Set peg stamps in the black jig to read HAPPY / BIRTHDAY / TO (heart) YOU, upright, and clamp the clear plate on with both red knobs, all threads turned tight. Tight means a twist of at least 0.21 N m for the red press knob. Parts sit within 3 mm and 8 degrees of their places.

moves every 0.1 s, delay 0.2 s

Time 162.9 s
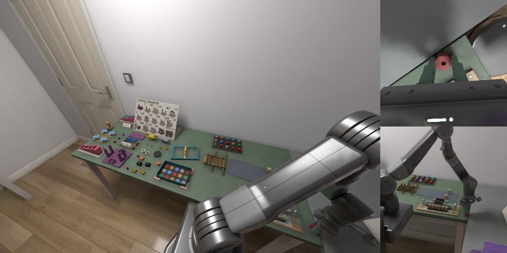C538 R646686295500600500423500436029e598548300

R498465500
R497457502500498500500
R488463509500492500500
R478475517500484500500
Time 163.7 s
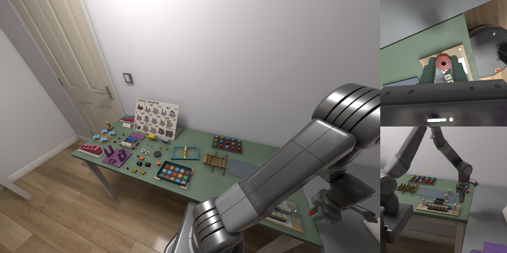C537 R635666304500600500448500414029e582533301

R491509507500494501500
R496506502
R498502500
hold
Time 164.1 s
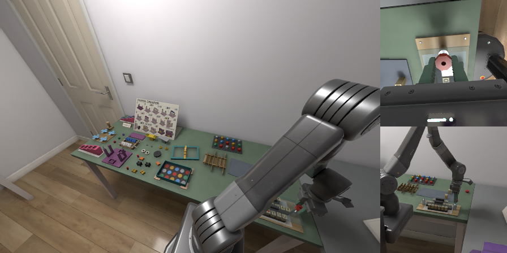C538 R629669309500600499468499405029e579532306

hold
R499503500
R499507500
R499508500
R499507500500504499500
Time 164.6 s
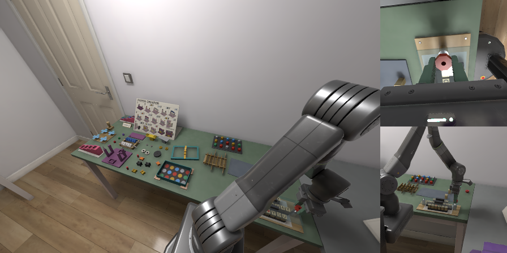C538 R629671310500600500467499405029e580533306

R499504500500523499500
R499502500500543500500
R499502500500552500500
R499502500500554500500
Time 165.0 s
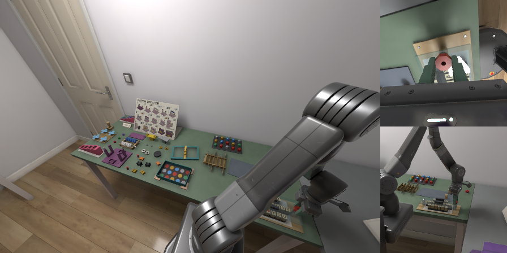C538 R629673310500600500446500416029e581534307

R499502500500554500500
R499502500500554500500
R499502500500555500500
R499502500500555500500
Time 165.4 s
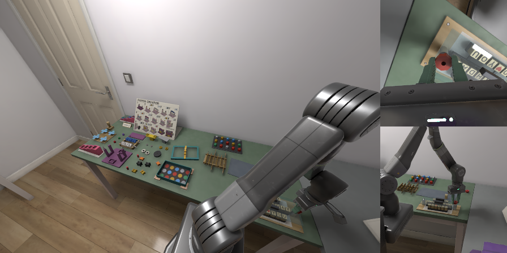C538 R629673310500600500402500480029e582535307

R499502500500554500500
R499502500500554500500
R498502500500555500500
R498502500500555500500
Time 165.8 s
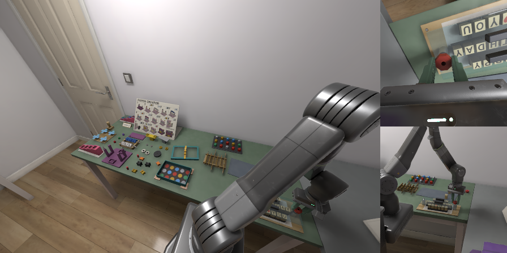C537 R629673310500600500419500558029e582535307

R498501500500554500500
R498501500500554500500
R498501500500555500500
R498501500500555500500
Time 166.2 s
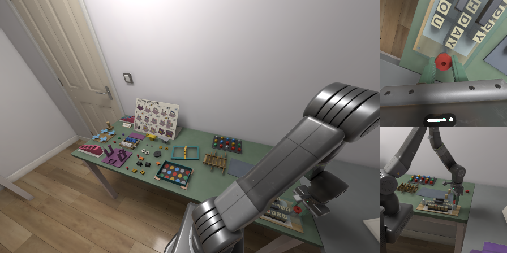C537 R629673310500600500486500599029e581534307

R498501500500554500500
R498501500500554500500
R498501501500555500500
R498501501500555500500
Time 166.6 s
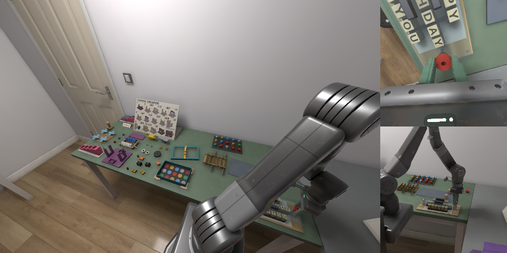C537 R629673310500600500563500578029e581534307

R499501501500554500500
R499501501500554500500
R499501501500554500500
R499501501500554500500
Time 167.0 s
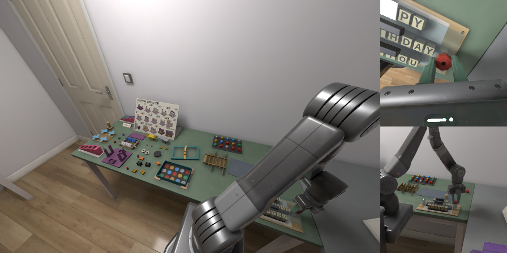C537 R629673310500600500600500507029e581534307

R499501501500555500500
R499501501500551500500
R499501501500532500500
hold
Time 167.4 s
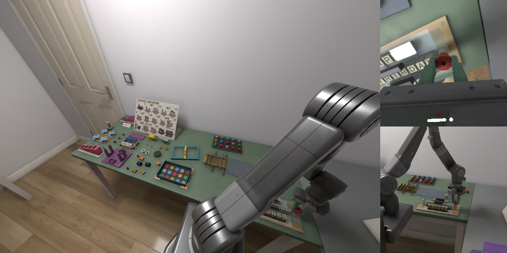C537 R629673310500600500574500433029e581534307

hold
hold
R499501501500501500510
R499501501500501500509
hold
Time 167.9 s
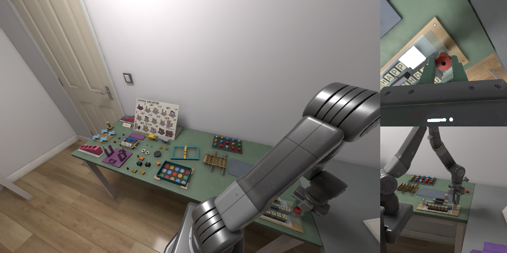C537 R629673310500600500560500420029e581535307

hold
R499499500500488500500
R499499499500467500500
R500499499500453500500
